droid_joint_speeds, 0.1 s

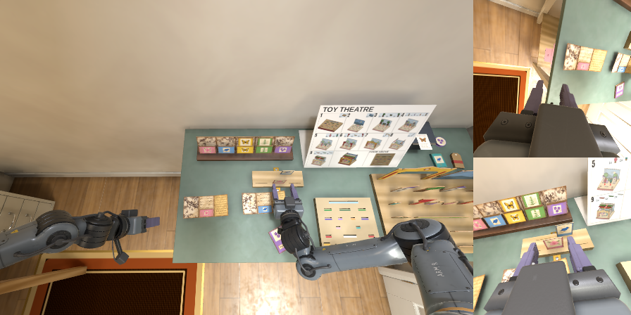R joints 37 36 -124 101 83 -50 45, 393 -179 105, 88 0 -48, 1 -100 0, 60. L joints 65 83 -118 126 -27 -19 115, 268 300 137, 17 -31 -94, -1 -95 31, 36. Torso joints 743. Base. Head 0 69. Camera 216 0 890, 36 0 -93, 0 -100 0

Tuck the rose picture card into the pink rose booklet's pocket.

[-0.06, 0.05, 0.21, -0.10, -0.31, 0.04, 0.17, 0.37, 0.00, 0.00, 0.00, 0.00, 0.00, 0.00, 0.00, 0.62, 0.000, 0.000, 0.000, 0.00, 0.00, 0.00]
